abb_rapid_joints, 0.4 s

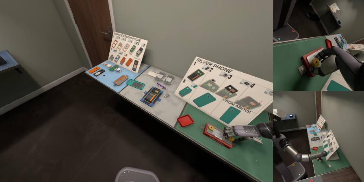R joints 112 89 55 73 -49 -85 -103, 369 -455 44, 0 0 -100, 17 99 0, 33, tips 13 17 104, 17 62 105, 4 62 105, -11 62 102. Torso joints 714. Base. Camera 129 9 586, 67 11 -73, 15 -99 0
MoveAbsJ [112.4,89.2,54.6,72.5,-49.2,-84.8,-103.3], vmax, fine, tool0;
g_MoveTo 32.6;
Set_thumb [12.6,16.5,104.5];
Set_index [17.3,61.7,105.4];
Set_middle [3.7,61.8,105.4];
Set_ring [-10.5,62.2,102.3];
Set_torso [714.0];
Set_base [0.0,0.0,0.0];

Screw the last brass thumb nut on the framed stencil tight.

MoveAbsJ [108.1,71.0,49.1,61.9,-54.9,-104.3,-150.5], vmax, fine, tool0;
g_MoveTo 32.4;
Set_thumb [12.5,16.7,104.5];
Set_middle [3.7,61.7,105.4];
Set_base [-0.1,0.2,0.0];
